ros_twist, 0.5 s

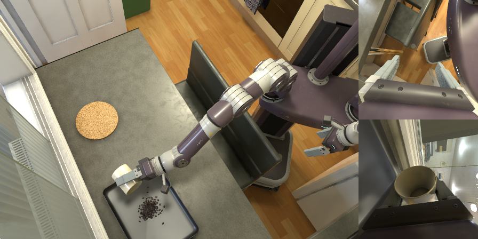R 609 -650 119, 59 -77 -26, 21 -16 96, 73. L 287 -13 167, -4 -34 -94, -89 43 -12, 94. Camera 789 -443 1174, -41 -7 -91, -27 96 4

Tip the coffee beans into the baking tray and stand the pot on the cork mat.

right_twist: {linear: {x: -0.108, y: -0.101, z: -0.009}, angular: {x: 0.35, y: -0.44, z: -0.38}}
right_gripper: {position: 0.059}
left_twist: {linear: {x: 0.000, y: 0.000, z: 0.000}, angular: {x: 0.00, y: 0.00, z: 0.00}}
left_gripper: {position: 0.094}
